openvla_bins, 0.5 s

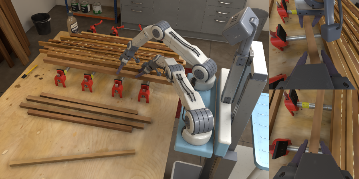R -115 -138 1873, -43 61 66, 22 -64 74, 45. L 26 -114 1842, -55 28 79, 39 -75 54, 48. Camera 1297, 0 -73 -69

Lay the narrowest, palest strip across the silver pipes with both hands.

95 100 84 118 94 124 145 79 133 72 132 154 115 154
